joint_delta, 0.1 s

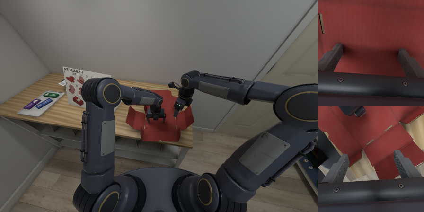R joints 8 25 35 98 -31 68 -19, 447 -119 178, 5 9 -99, 84 -54 -1, 81. L joints -24 51 0 91 -24 49 41, 476 19 15, 0 0 -100, -1 -100 0, 100. Torso joints 457. Base. Head 0 49. Camera 49 -1 668, 66 0 -75, 0 -100 0

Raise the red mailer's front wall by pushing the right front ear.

R509477514539483484440504 L503509498501499491501501 B500500500
